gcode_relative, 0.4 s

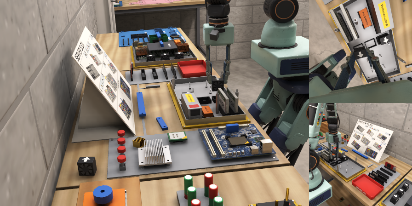R 324 190 91, 0 0 -100, 99 -15 0, 38. Base. Camera 638 1328 511, -7 -91 -40, -99 10 -6

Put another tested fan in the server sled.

G91 G1 X-6.2 Y-0.7 Z-17.1 A0.2 B-0.1 C7.3 S28.8
